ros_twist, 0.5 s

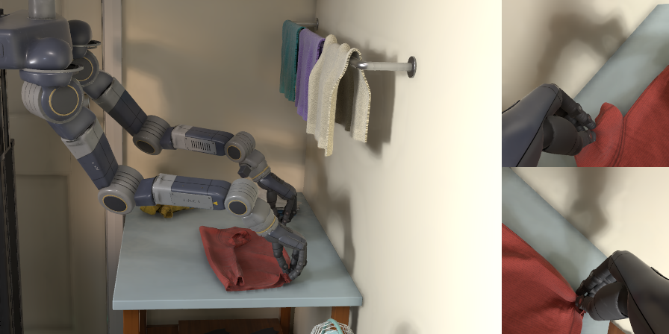R 617 -189 31, 8 1 -100, 99 13 8, 0, tips 15 42 125, 19 54 126, 3 49 125, -12 47 122, -28 49 110. L 639 59 59, 6 0 -100, -96 28 -6, 0, tips 14 -39 125, 21 -52 126, 3 -49 125, -13 -47 122, -28 -50 109. Base. Camera 312 -1672 740, 13 95 -29, 99 -12 5

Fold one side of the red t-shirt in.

right_twist: {linear: {x: -0.029, y: -0.003, z: 0.020}, angular: {x: 0.02, y: -0.15, z: 0.01}}
right_gripper: {position: 0.000}
right_thumb: {thumb_x: 0.000, thumb_y: 0.000, thumb_z: 0.000}
right_index: {index_x: 0.000, index_y: 0.000, index_z: 0.000}
right_middle: {middle_x: 0.000, middle_y: 0.000, middle_z: 0.000}
right_ring: {ring_x: 0.000, ring_y: 0.000, ring_z: 0.000}
right_little: {little_x: 0.000, little_y: 0.000, little_z: 0.000}
left_twist: {linear: {x: -0.087, y: -0.012, z: 0.052}, angular: {x: -0.01, y: -0.12, z: 0.31}}
left_gripper: {position: 0.000}
left_thumb: {thumb_x: 0.000, thumb_y: 0.000, thumb_z: 0.000}
left_index: {index_x: 0.000, index_y: 0.000, index_z: 0.000}
left_middle: {middle_x: 0.000, middle_y: 0.000, middle_z: 0.000}
left_ring: {ring_x: 0.000, ring_y: 0.000, ring_z: 0.000}
left_little: {little_x: 0.000, little_y: 0.000, little_z: 0.000}
cmd_vel: {linear: {x: 0.000, y: 0.000}, angular: {z: 0.000}}
